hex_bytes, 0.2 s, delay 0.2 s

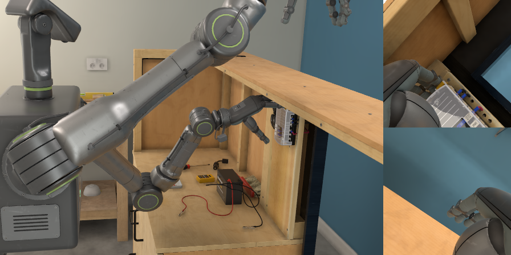R 299 29 1209, 0 100 0, 98 0 19, 114, tips 18 -13 147, 25 124 148, 5 125 149, -15 125 145, -33 123 122. L 288 366 1479, 85 45 27, -49 87 9, 114, tips 18 13 147, 25 -130 146, 5 -125 149, -15 -125 145, -32 -120 124. Camera 759, 1 25 97, 100 -3 0

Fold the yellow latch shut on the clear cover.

7FF80B8028008008000008008008008008008008008008008008008008008008007FB7EE78B87D7F77F91E58008008008008008007F57ED802800800800800800800
